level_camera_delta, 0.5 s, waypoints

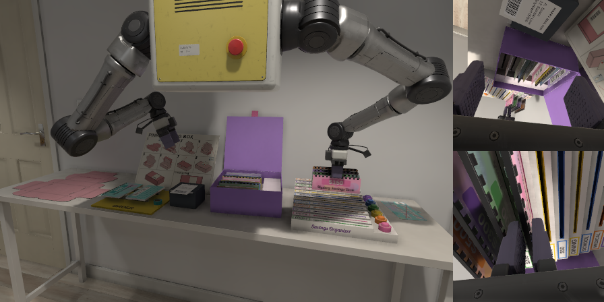R 442 300 1019, 0 100 0, -28 0 -96, 12. L -222 180 1065, 39 92 -1, 3 0 100, 94. Base. Camera 1253, 0 20 98, 100 0 0

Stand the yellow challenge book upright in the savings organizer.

R422465529499498500500 L500500500 B500500500
